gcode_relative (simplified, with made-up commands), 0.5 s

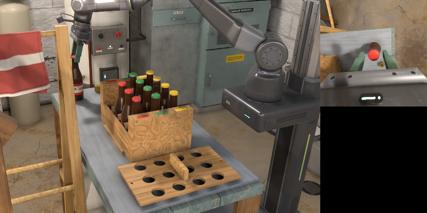R 694 -432 199, 24 0 -97, 0 -100 0, 48. Base. Camera 1050 1099 741, -39 -81 -44, -90 43 3

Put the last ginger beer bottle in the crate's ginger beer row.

G91 G1 X2.2 Y-0.1 Z-12.6 A0.1 B0.1 C0.0 S47.8
